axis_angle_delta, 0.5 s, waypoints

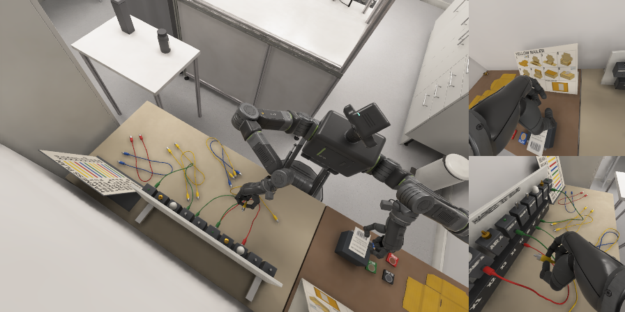R 559 -250 175, 52 18 -83, 12 -98 -14, 1, tips 17 35 106, 19 57 108, 6 45 63, -10 43 56, -22 42 51. L 468 178 321, 16 -23 -96, -82 -57 0, 12, tips 17 -28 106, 17 -66 108, 7 -43 74, -10 -40 66, -22 -39 59. Base. Camera 812 -245 1105, -42 -16 -89, -53 85 9

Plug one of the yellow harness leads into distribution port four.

right position: 5.0 -0.4 -11.3; rotation: 0.06 0.59 -0.81 8.6; gripper: 0.0; thumb: 0.2 1.8 -1.1; index: 0.4 -1.8 -1.3; middle: 0.0 -0.1 0.1; ring: 0.0 0.0 0.0; little: 0.0 0.0 0.0
left position: 0.0 0.0 0.0; gripper: 1.2; thumb: 0.0 0.0 0.0; index: 0.0 0.0 0.0; middle: 0.0 0.0 0.0; ring: 0.0 0.0 0.0; little: 0.0 0.0 0.0
base: 0.0 0.0 0.0
